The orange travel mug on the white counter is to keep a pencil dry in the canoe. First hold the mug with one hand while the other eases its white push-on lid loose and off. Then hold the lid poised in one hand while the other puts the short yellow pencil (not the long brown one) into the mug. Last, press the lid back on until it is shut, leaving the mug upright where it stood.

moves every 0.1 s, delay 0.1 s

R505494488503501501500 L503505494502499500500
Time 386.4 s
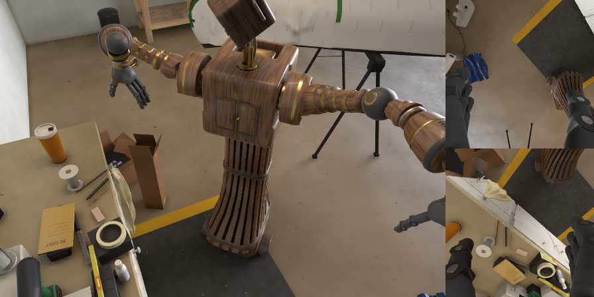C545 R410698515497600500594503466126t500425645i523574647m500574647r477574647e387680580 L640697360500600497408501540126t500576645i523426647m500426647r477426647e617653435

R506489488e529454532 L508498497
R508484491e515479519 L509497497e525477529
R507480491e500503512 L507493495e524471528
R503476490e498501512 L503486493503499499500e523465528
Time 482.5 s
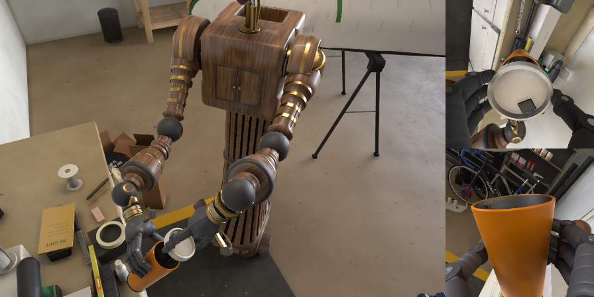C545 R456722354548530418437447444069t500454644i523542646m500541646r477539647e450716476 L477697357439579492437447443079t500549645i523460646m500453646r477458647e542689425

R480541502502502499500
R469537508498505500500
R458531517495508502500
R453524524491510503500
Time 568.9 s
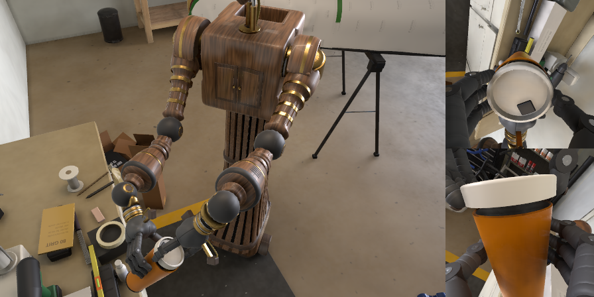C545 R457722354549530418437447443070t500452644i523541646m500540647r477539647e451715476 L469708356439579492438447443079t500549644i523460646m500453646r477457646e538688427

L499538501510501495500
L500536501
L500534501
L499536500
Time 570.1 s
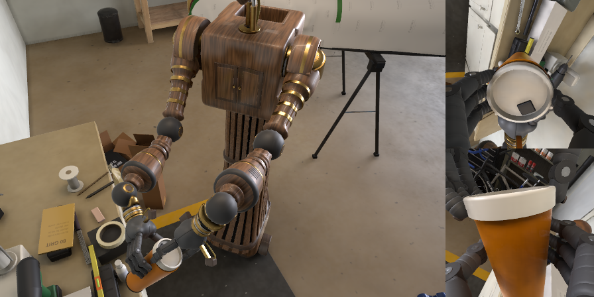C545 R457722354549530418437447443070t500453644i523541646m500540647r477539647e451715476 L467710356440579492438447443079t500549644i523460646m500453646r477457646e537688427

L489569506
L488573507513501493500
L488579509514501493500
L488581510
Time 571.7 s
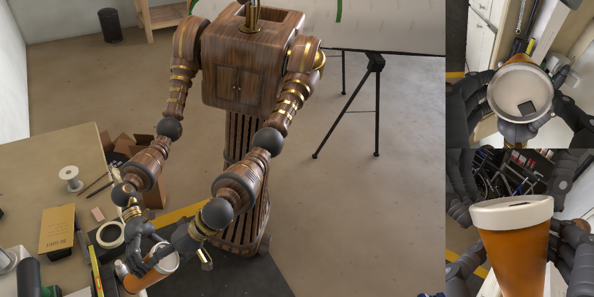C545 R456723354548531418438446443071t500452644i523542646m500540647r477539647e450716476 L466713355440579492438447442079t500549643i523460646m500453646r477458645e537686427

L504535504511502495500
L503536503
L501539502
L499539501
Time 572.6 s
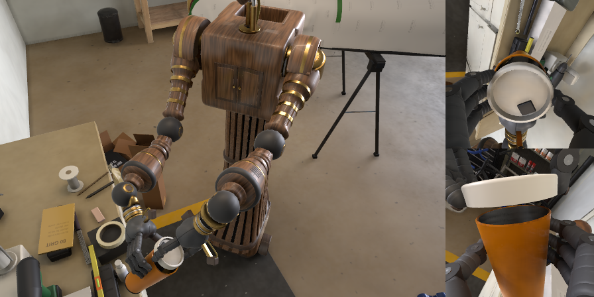C545 R457722354549530418437447443071t500452644i523542646m500541647r477539647e451715476 L469708356439579492438446443079t500549643i523460646m500453646r477458645e538688427

L498550500
L497553500512500495500
L496555501
L495557502512501494500
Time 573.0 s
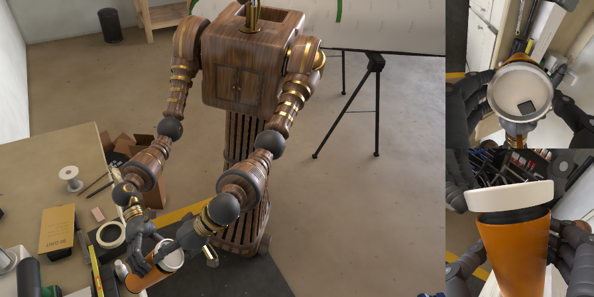C545 R457722354549530418437447443071t500452644i523542646m500541647r477539647e451715476 L469710355439579492438446443079t500549643i523460646m500453646r477458645e538688427

L493560503
L492561505513501494500
L492564506514501493500
L492569507515501493500
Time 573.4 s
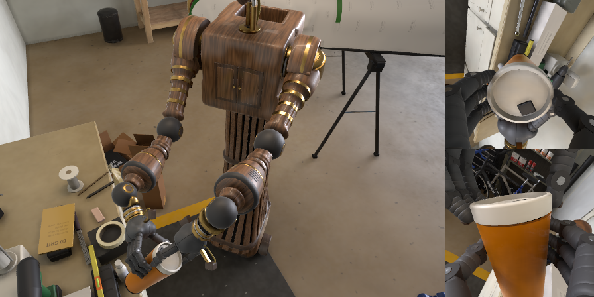C545 R457722354549530418437447443071t500452644i523542646m500540647r477539647e451715476 L467712354439579491438446443079t500549643i523460646m500453646r477458645e538687427

L491571508
L491574509515502493500
L492575510
L493575510515501492500
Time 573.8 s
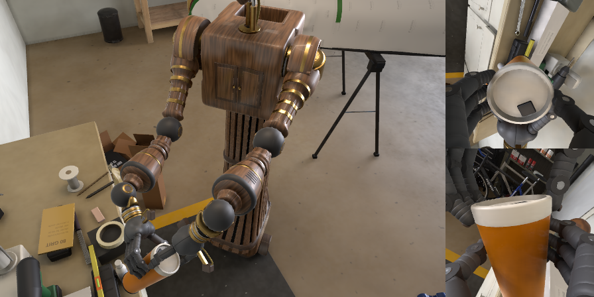C545 R455724354547531418438446444071t500452644i523542646m500541647r477540647e450716476 L465714354439579492438446443079t500549643i523460646m500453646r477458645e537684426

hold
hold
L495571510
L496568510514501493500
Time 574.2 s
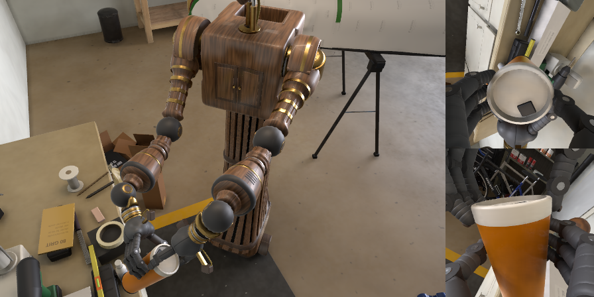C545 R455724354547532418438446443071t500452644i523542646m500541647r477539647e450716477 L465715354439579493438447442079t500549643i523460646m500453646r477458645e537684426

L498563509
L500558508513501493500
L501554507
L502553506513501493500
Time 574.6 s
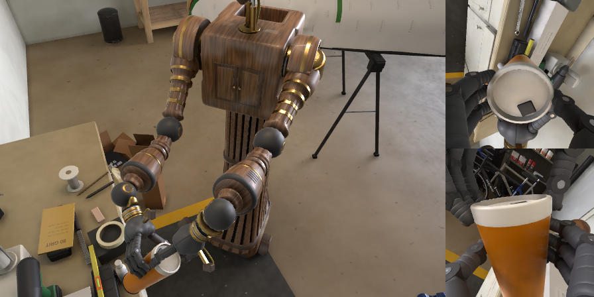C545 R456722354548531418438446443071t500452644i523542646m500541647r477540647e451715476 L466713354439579492438446443079t500549643i523460646m500453646r477458645e537685426

L501552506
L500553506513501494500
L500554505
hold
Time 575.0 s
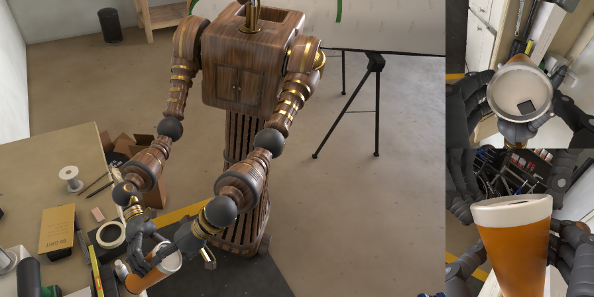C545 R458721354549529418437446444071t500452644i523542646m500541647r477540647e451715476 L467711354440579491438446443079t500548644i523459646m500452646r477457646e538686426

hold
L499557506
hold
L500557506
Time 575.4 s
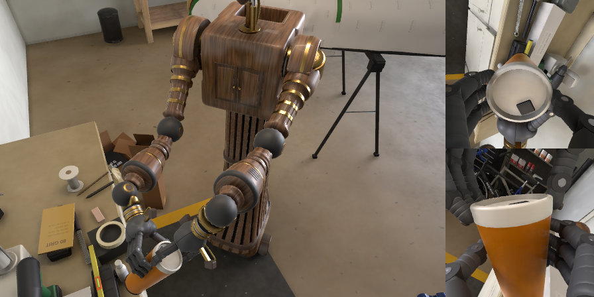C545 R458721354549529418437446444071t500452644i523542646m500541647r477540647e451715476 L467710354440579491438446444079t500548644i523459646m500452646r477457646e537686426

L500556506
hold
hold
L499558505
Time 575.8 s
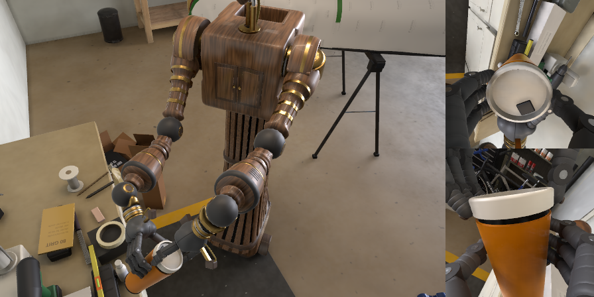C545 R457722354549530418437447443071t500452644i523542646m500541647r477540647e451716476 L468711354439579491438446443079t500548644i523459646m500452646r477457646e538687426

hold
hold
L499550504
L500547504514501494500
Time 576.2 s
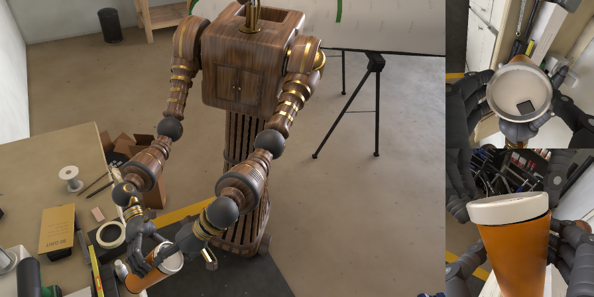C545 R457722354549530418437447443071t500452644i523542646m500541647r477540647e451715476 L468712354439579492438446443079t500548644i523459646m500452646r477457646e538687426

L502544504514502494500
L502543503
L502543503
L500544503514502495500
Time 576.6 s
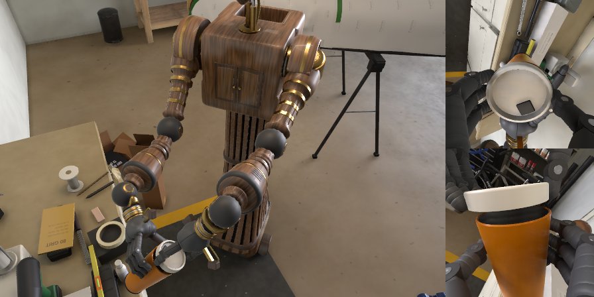C545 R457722354549530418437447443071t500452644i523542646m500541647r477540647e451715476 L470709354440579493437447443079t500548644i523459646m500452646r477457646e539686426

L498548503
L496551503
L494558504
L493562505514501493500
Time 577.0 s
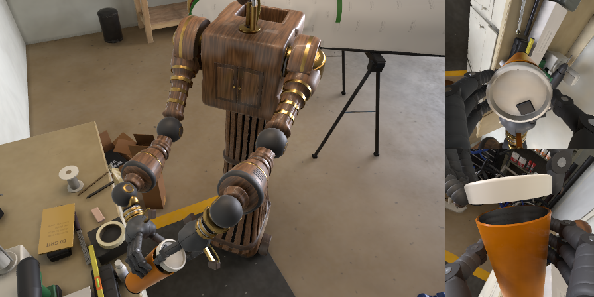C545 R457722354549530418437447443071t500452644i523542646m500541647r477540647e451715476 L470709354439579494437447443079t500548644i523459646m500452646r477457646e539685425

L493564506
L493567507515501493500
L493571507
L493572508516501493500
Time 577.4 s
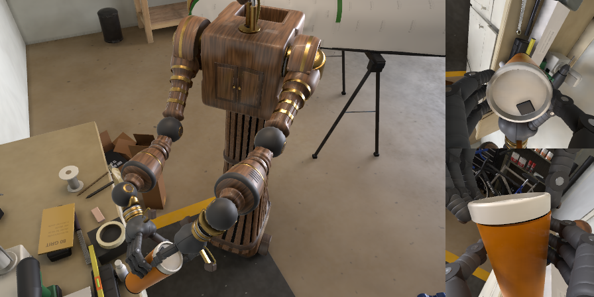C545 R457722354549530418437447443071t500452644i523542646m500541647r477540647e451715476 L467712354439579493437447443079t500548644i523459646m500452646r477457646e538684425

L493577510517501492500
L492581511
L491583512
L491584512
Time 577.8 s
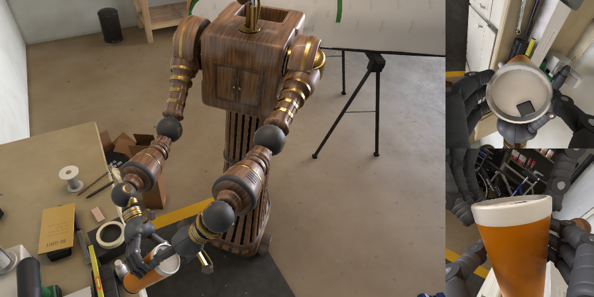C545 R456724354548531418438446443071t500452644i523542646m500541647r477540647e450716476 L465714354439579494438447442079t500548644i523459646m500452646r477456646e537682425

L492584512
L493584513
hold
L494582513516501491500
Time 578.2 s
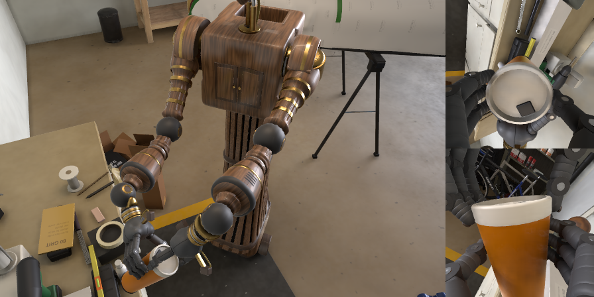C545 R455725354547532418438446443071t500452644i523542646m500541647r477540647e450716477 L465716354439579494438447442079t500548644i523459646m500452646r477457645e537680425

R513526494 L494580512
L495577512
L497573512
L499570511
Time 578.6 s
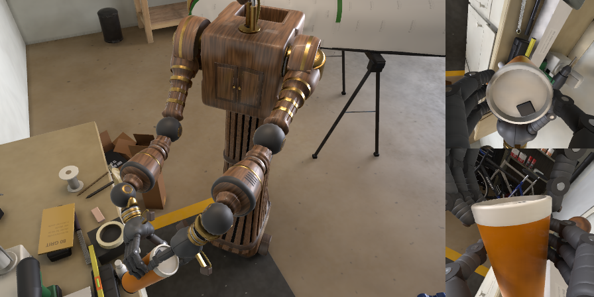C545 R455725354547532418438446443071t500452644i523542646m500541647r477540647e450716477 L465715354439579494438447442079t500548644i523459646m500452646r477457645e537681425

L500567511
L501564510515502492500
L501563509
L500562509
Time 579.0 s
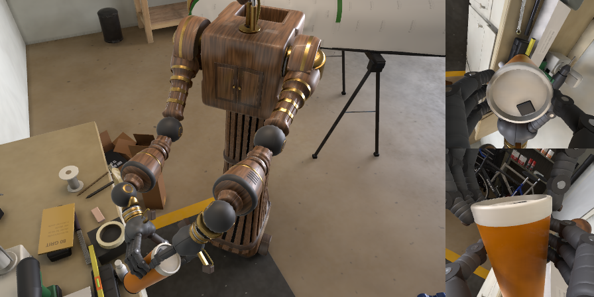C545 R456723354548531418438447443071t500452644i523542646m500541647r477540647e451716476 L466713354439579494437447443079t500548644i523459646m500452646r477457645e537682425

L500562509
L499563509
L499563508515501493500
hold
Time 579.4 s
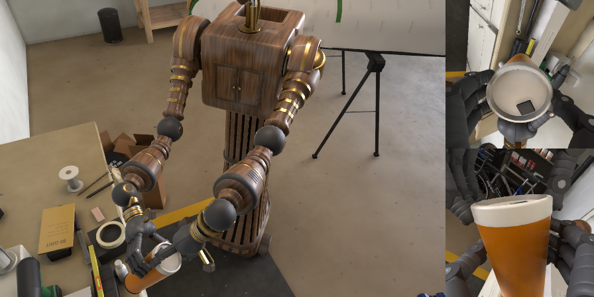C545 R457722354549530418437447443071t500452644i523542646m500541647r477540647e451715476 L467712354439579493437447443079t500548644i523459646m500452646r477457646e537683425

hold
L500563508
L500562508
L500561508
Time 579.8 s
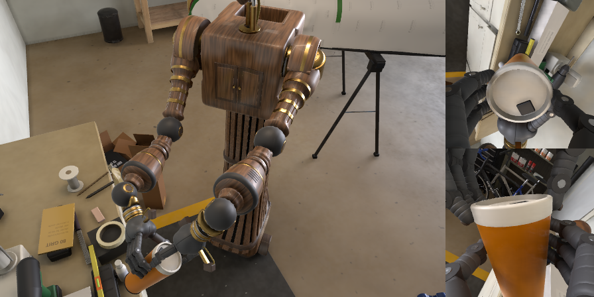C545 R457722354549530418437447443071t500452644i523542646m500541647r477540647e451715476 L467712354440579493437447443079t500548644i523459646m500452646r477457646e537683425

L500560507
L500560507
L500560507
hold
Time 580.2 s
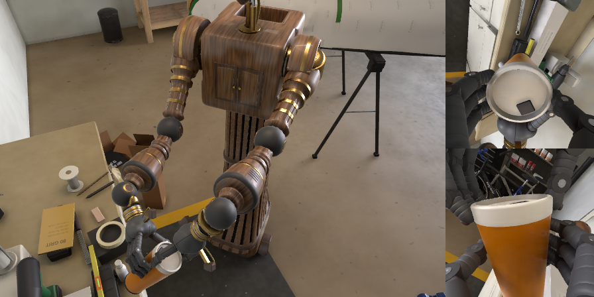C545 R457721354549530418437447443071t500452644i523542646m500541647r477540647e451715476 L467711354440579493437447443079t500548644i523459646m500452646r477457646e537683425

hold
hold
L500563508
Lt500460491i500523496m500523498r500523497
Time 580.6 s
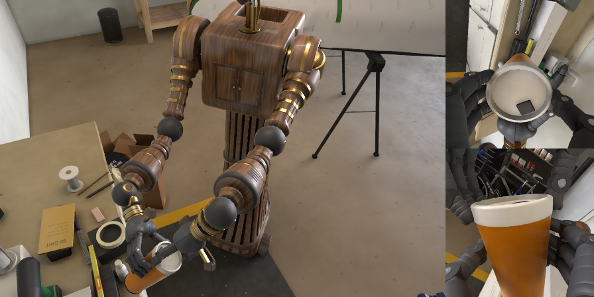C545 R457721354549529418437447444071t500452644i523542646m500541647r477540647e451715476 L467711354440579493437447443079t500548644i523459646m500452646r477456646e537683425

L499565508t500486499i500508500m500508500r500508500
L499567508t500501500i500499500m500499500r500499500
L498569509t500502500i500499500m500499500r500499500
L499570509t500504500i500499500m500498500r500498500
L499568509t500505500i500498500m500497500r500497500
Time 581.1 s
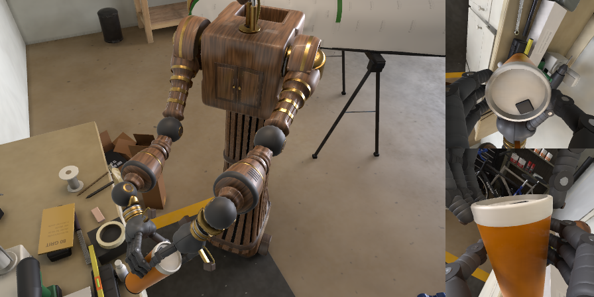C545 R457721354549530418437447443071t500452644i523542646m500541647r477540647e451715476 L467711354439579493437447443083t500549644i523455647m500448646r477453646e537683425

Lt500512500i500485500m500489500r500488500
Li500483499m500489500r500486500
Lt500508500i500488499m500495500r500490500
L499563508t500504501i500496500r500496500
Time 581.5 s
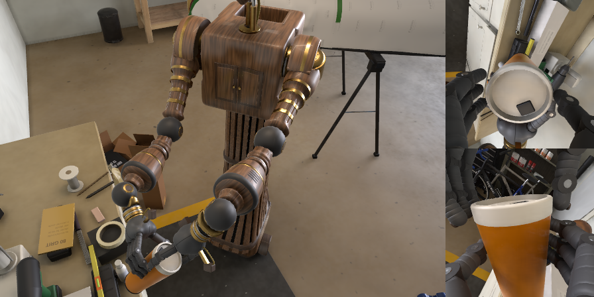C545 R457722354549530418437447443071t500452644i523542646m500541647r477540647e451715476 L467712354439579493437447443101t500558644i523444647m500440646r477443646e537683425

L499562508m500502500
L501557507
R502538496 L504550506
R498541497507499497500 L508540505514501494500
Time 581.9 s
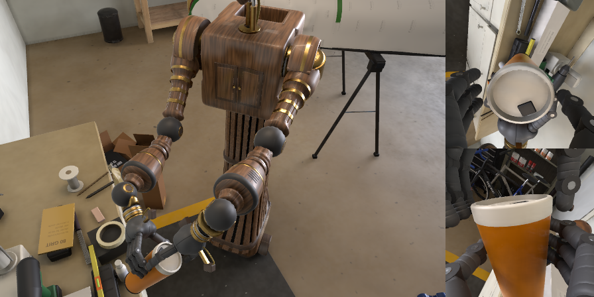C545 R457722354549530418437447443071t500452644i523542646m500541647r477540647e451715476 L467712354439579493437447443105t500562645i523440647m500440646r477440646e538684425

R492543498506500497500 L512531504512501495500t500499500
R481540503504501497500 L515522502511501495500
R470534508501503496500 L516513500510501496500
R458526515498506495500 L515509499
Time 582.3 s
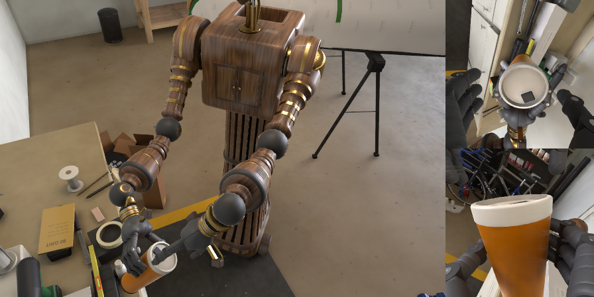C545 R450723356547527416435446447071t500452644i523542646m500541647r477540647e447719480 L474704354440579494437448442104t500562645i523440647m500440646r477440646e541687425

R451517522495507495500 L512510499509501497500
R448510527494508495500 L507513498
R448504531493509496500 L504518497
R449502534492510496500
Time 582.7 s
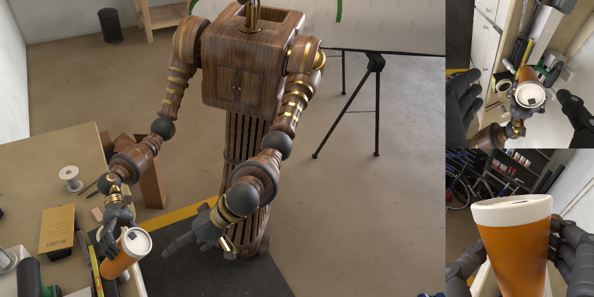C545 R430720369537513408427443462071t500452644i523542646m500541647r477540647e438729495 L480697355440580495437448442104t500561645i523440647m500440646r477440646e544687423

R450501536492511497500 L498526495
R452499539493511497500
R454498541493512497500
R454500542494513497500 L496530496508500497500
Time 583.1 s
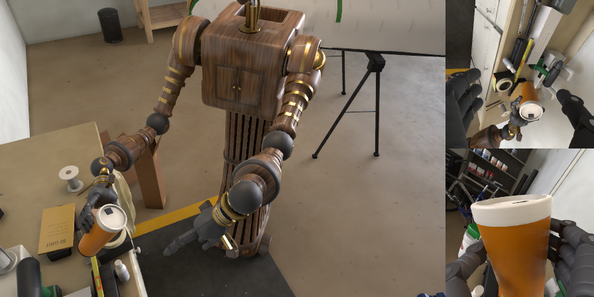C545 R410717387522501403420443481071t500452644i523542646m500541647r477540647e429736516 L481696355440579495437448442104t500561645i523440647m500440646r477440646e544686423

R454502543495513497500
R453504543496515496500
R453505543496516496500
R453505544496517496500
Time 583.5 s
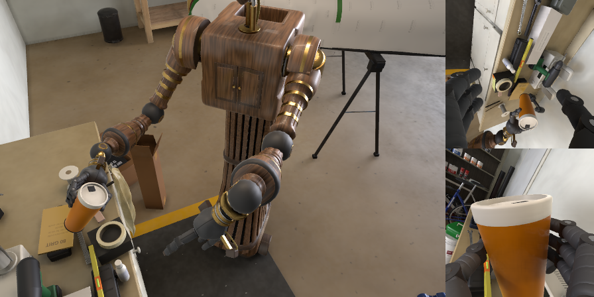C545 R394717405505494400416446499071t500452644i523542646m500541647r477540647e423737534 L480696355440579494437448442104t500561645i523440647m500440646r477440646e544687423

R453504543496519496500
R453503542496520497500
R452503542495521497500
R451504542495522498500
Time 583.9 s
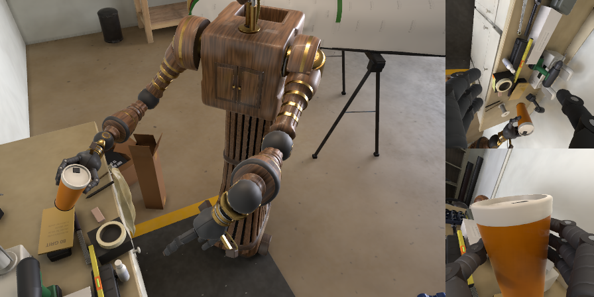C545 R376717425480490403415452523071t500452644i523542646m500541647r477540647e415733555 L480696355439579494437448442104t500561645i523440647m500440646r477440646e544687423

R450503542495523498500
R451502542494524498500
R451503542493524499500
R452504543493524500500
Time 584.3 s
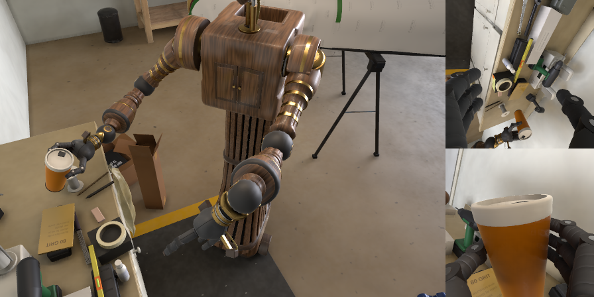C545 R355718447447484417426460555071t500452644i523542646m500541647r477540647e409723571 L480696355439579494437448442104t500561645i523440647m500440646r477440646e544687423

R452504544493524500500
R454507545492524499500
R455510546492524498500
R457513547492523497500
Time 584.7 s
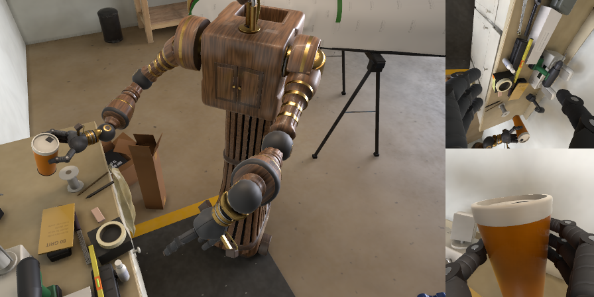C545 R338719467423478440447469579071t500452644i523542646m500541647r477540647e407720575 L480696355439579494437448442104t500561645i523440647m500440646r477440646e544687423

R459516548492523497500
R462520549492522495500
R465524549491522494500
R468528549491521493500
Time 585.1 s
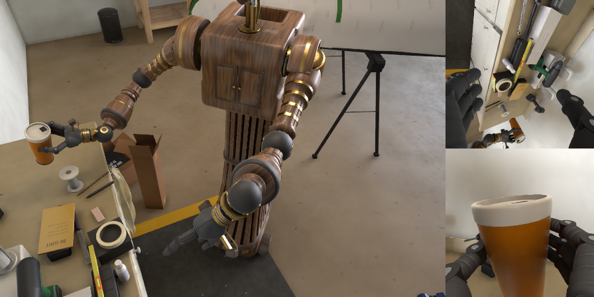C545 R325725486409479465469481593071t500452644i523542646m500541647r477540647e407719576 L480696355440579494437448442104t500561645i523440647m500440646r477440646e544687423

R470531550492520493500
R474533548493519492500
R478535545493518492500
R483535537494515494500
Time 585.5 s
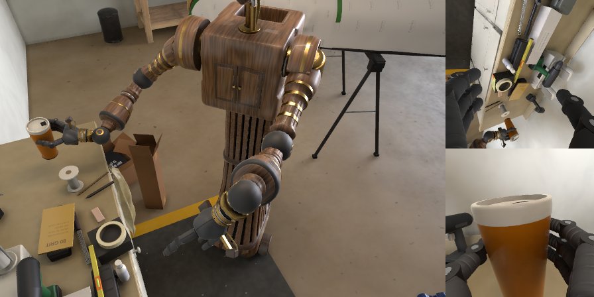C545 R314740509401490496497496600071t500452644i523542646m500541647r477540647e408721575 L480696355440579494437448442104t500561645i523440647m500440646r477440646e544687423

R487535528495511496500
R491532518497507498500
R494526509498504499500
R496520504
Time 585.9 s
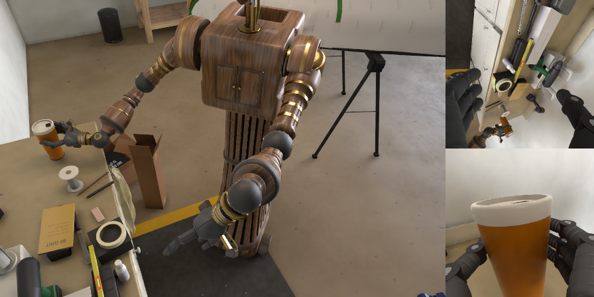C545 R311752519401496509509502600071t500452644i523542646m500541647r477540647e411725572 L480696355440579494437448442104t500561645i523440647m500440646r477440646e544687423

R497514502
R497508501
R496505501
hold
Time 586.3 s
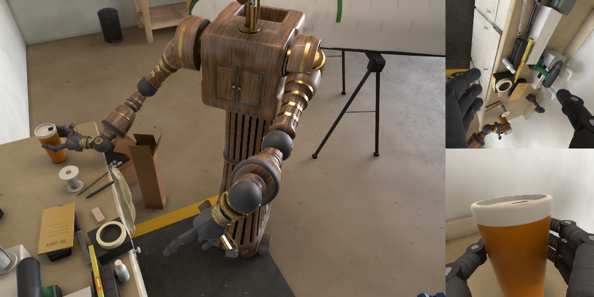C545 R311758520401497510510503599071t500452644i523542646m500541647r477540647e413728569 L480696355440579494437448442104t500561645i523440647m500440646r477440646e544687423

hold
Rt500541490i500479497m500477496r500477495
R497503501t500515499i500493499m500492499r500492499
Rt500499500i500501500m500501500r500501500
Rt500498500i500502500m500502500r500502500
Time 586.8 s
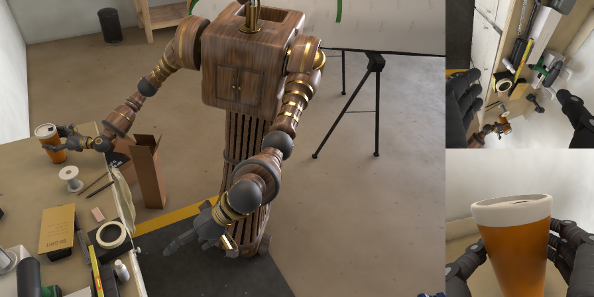C545 R311758520401497510510503599073t500451644i523543646m500542647r477540647e413728569 L481696355440579494437448442104t500561645i523440647m500440646r477440646e544687423

Rt500497500i500503500m500503500r500503500
R497502502t500497500i500504500m500504500r500504500
R500502501t500489500i500512500m500513500r500514500
R506502500t500483500i500517500m500519500r500520500
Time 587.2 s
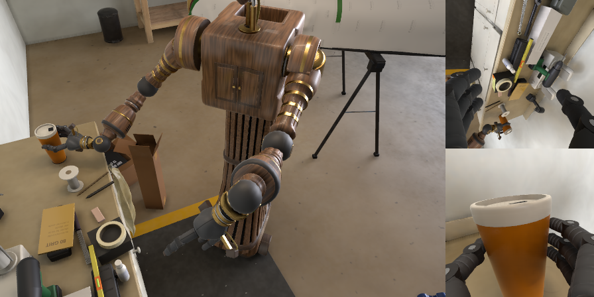C545 R311758520401497510510503599081t500447644i523547646m500546647r477544647e413728569 L481696355440579494437448442104t500561645i523440647m500440646r477440646e544687423

R514501500t500488500
R522498499t500495500i500508500
R528492498
R531486497
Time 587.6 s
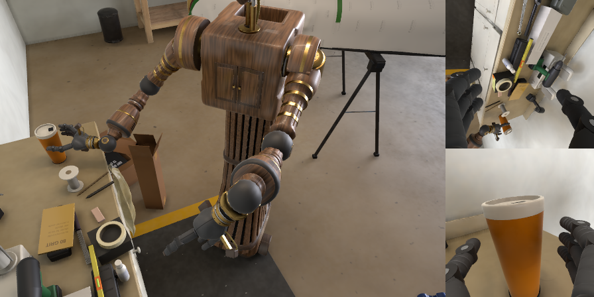C545 R320756519401497510510503599110t500435644i523562646m500563647r477563647e415728573 L480696355440579494437448442104t500561645i523440647m500440646r477440646e544687423

R532478497
R531473497
R528473496
R523476496
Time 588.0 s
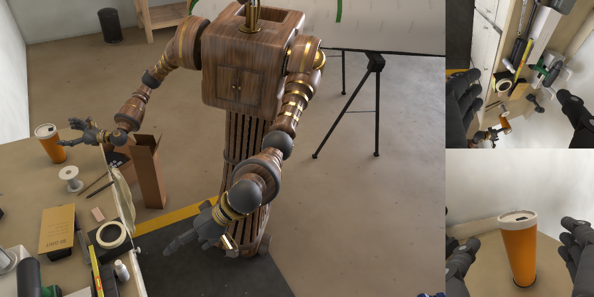C545 R335745518401497510510503599110t500435644i523563646m500563647r477563647e416725581 L481695355439579494437448443104t500561645i523440647m500440646r477440646e544687423

R516483497
R509490498
R503498499
hold
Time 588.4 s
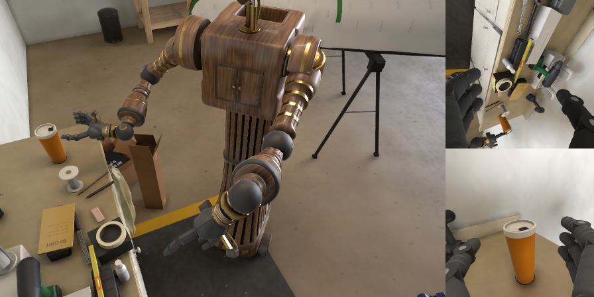C545 R342737517401497510510503599110t500435644i523563646m500563647r477563647e415721585 L481696355439579494437448442104t500561645i523440647m500440646r477440646e544687423

hold
hold
hold
hold
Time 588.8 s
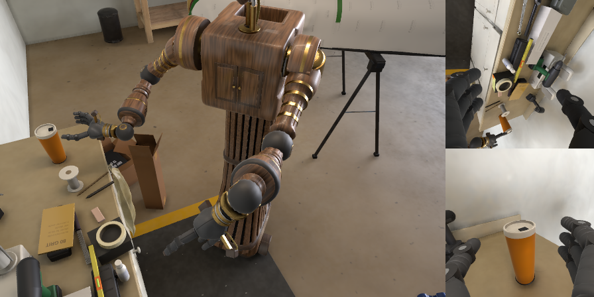C545 R342737517401497510510503599110t500435644i523563646m500563647r477563647e415721585 L481696355440579494437448442104t500561645i523440647m500440646r477440646e544687423

hold
hold
hold
hold
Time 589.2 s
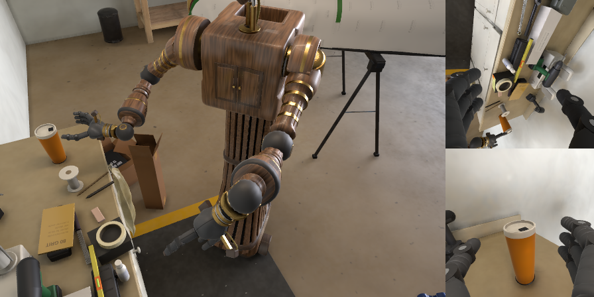C545 R342737517401497510510503599110t500435644i523563646m500563647r477563647e415721585 L481696355439579494437448442104t500561645i523440647m500440646r477440646e544687423

done
